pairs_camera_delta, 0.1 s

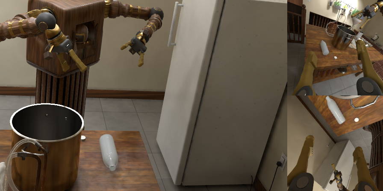R -270 -108 1654, 41 77 49, -71 -6 70, 100. L -53 -189 2002, -23 53 -82, -70 -67 -23, 100. Camera 1076, 14 -88 -45

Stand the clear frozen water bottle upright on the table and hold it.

R: position x=+33 y=+56 z=+43 rotation rx=-10.4 ry=-16.0 rz=+0.1 | L: position x=-7 y=+56 z=-10 rotation rx=+1.5 ry=-6.5 rz=+11.9
